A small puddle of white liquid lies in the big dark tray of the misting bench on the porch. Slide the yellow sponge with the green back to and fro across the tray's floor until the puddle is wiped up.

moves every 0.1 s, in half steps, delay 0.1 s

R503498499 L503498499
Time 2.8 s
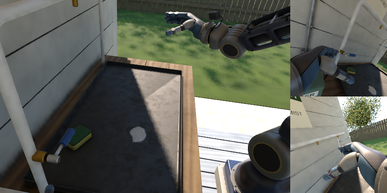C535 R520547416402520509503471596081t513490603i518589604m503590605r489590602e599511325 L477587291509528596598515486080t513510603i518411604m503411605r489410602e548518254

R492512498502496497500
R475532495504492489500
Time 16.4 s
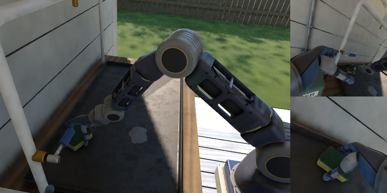C535 R442654389472594480416486552081t513490603i517586605m503590605r489590602e523551366 L477587290509528596598515486080t513510603i518411604m503411605r489410602e548518254

R503456499
R510430492
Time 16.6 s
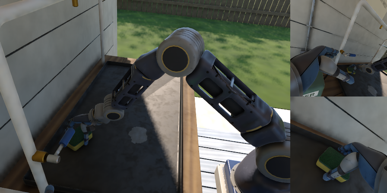C535 R442649390472594480416486552081t513490603i517586605m503590605r489590602e525548366 L477587291509528596598515486080t513510603i518411604m503411605r489410602e548518254

R520414477
R537414461
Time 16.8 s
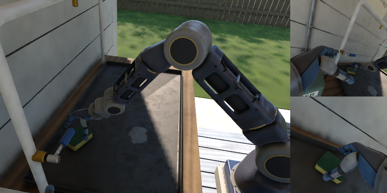C535 R444641387472594480416486552081t513490603i517586605m503590605r489590602e531541364 L477587291509528596598515486080t513510603i518411604m503411605r489410602e548518254

R551430442
R561448429
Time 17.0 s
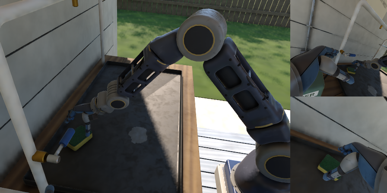C535 R449633381471594480416485552081t513490603i517586605m503590605r489590602e536534359 L477587290509528596598515486080t513510603i518411604m503411605r489410602e548518254

R568462421
R570472421
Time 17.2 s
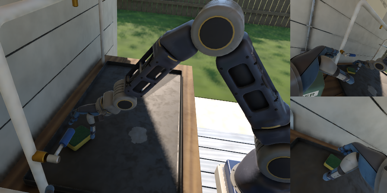C535 R454629375471594480416485552081t513490603i517586605m503590605r489590602e539530355 L477587290509528596598515486080t513510603i518411604m503411605r489410602e548518254

R571478419
R563484428
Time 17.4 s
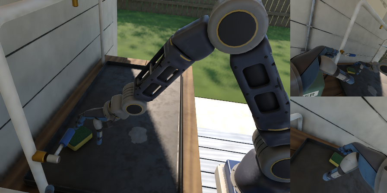C535 R463626364471594480416485552081t513490603i517586605m503590605r489590602e546523344 L477587291509528596598515486080t513510603i518411604m503411605r489410602e548518254

R548490447
R528494468
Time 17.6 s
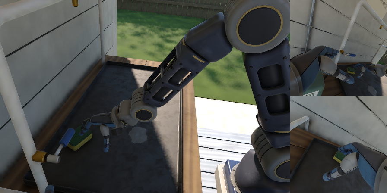C535 R468625358471594480416485552081t513490603i517586605m503590605r489590602e550521339 L477587290509528596598515486080t513510603i518411604m503411605r489410602e548518254

hold
R504498498
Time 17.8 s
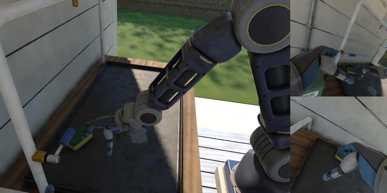C535 R470625356471594480416486552081t513490603i517586605m503590605r489590602e551520338 L477587290509528596598515486080t513510603i518411604m503411605r489410602e548518254

hold
hold
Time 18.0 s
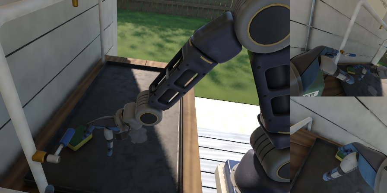C535 R470625356472594480416486552081t513490603i517587605m503590605r489590602e551520338 L477587290509528596598515486080t513510603i518411604m503411605r489410602e548518254

hold
hold
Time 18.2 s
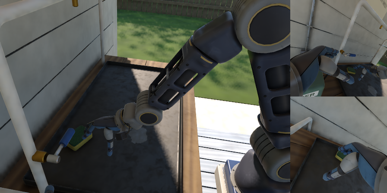C535 R470625356472594480416486552081t513490603i517587605m503590605r489590602e551520338 L477587290509528596598515486080t513510603i518411604m503411605r489410602e548518254

hold
hold
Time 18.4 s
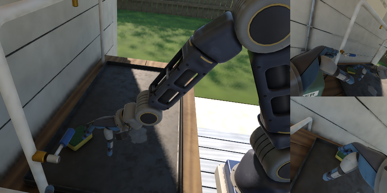C535 R470625356472594480416486552081t513490603i517587605m503590605r489590602e551520338 L477587290509528596598515486080t513510603i518411604m503411605r489410602e548518254

hold
hold
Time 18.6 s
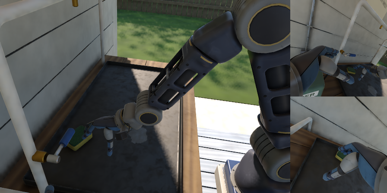C535 R470625356472594480416486552081t513490603i517587605m503590605r489590602e551520338 L477587290509528596598515486080t513510603i518411604m503411605r489410602e548518254

hold
hold
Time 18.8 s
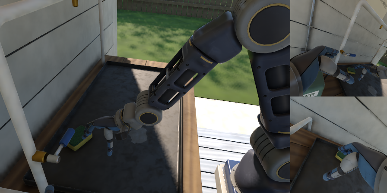C535 R470625356472594480416486552081t513490603i517587605m503590605r489590602e551520338 L477587290509528596598515486080t513510603i518411604m503411605r489410602e548518254

hold
hold
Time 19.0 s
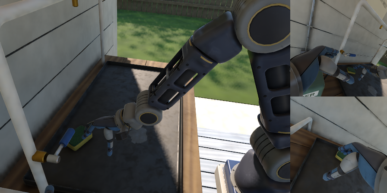C535 R470625356472594480416486552081t513490603i517587605m503590605r489590602e551520338 L477587290509528596598515486080t513510603i518411604m503411605r489410602e548518254

hold
hold
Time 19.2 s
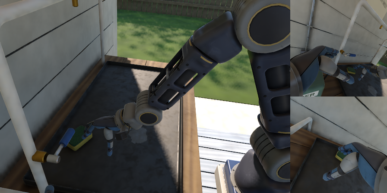C535 R470625356472594480416486552081t513490603i517587605m503590605r489590602e551520338 L477587290509528596598515486080t513510603i518411604m503411605r489410602e548518254

hold
hold
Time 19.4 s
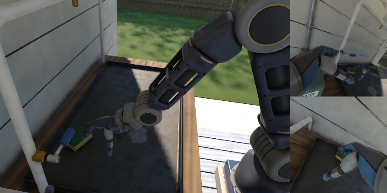C535 R470625356472594480416486552081t513490603i517587605m503590605r489590602e551520338 L477587290509528596598515486080t513510603i518411604m503411605r489410602e548518254

hold
hold
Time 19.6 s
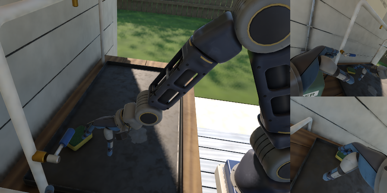C535 R470625356472594480416486552081t513490603i517588605m503590605r489590602e551520338 L477587290509528596598515486080t513510603i518411604m503411605r489410602e548518254

hold
hold
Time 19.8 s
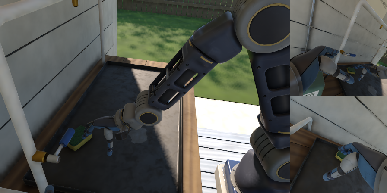C535 R470625356472594480416486552081t513490603i517588605m503590605r489590602e551520338 L477587290509528596598515486080t513510603i518411604m503411605r489410602e548518254

hold
hold
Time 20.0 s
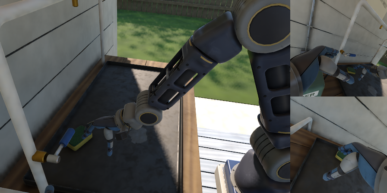C535 R470625356472594480416486552081t513490603i517588605m503590605r489590602e551520338 L477587290509528596598515486080t513510603i518411604m503411605r489410602e548518254

hold
hold
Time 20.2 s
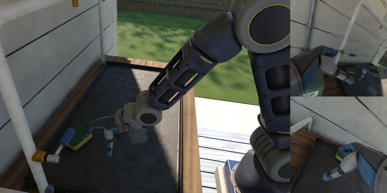C535 R470625356472594480416486552081t513490603i517588605m503590605r489590602e551520338 L477587290509528596598515486080t513510603i518411604m503411605r489410602e548518254

hold
hold
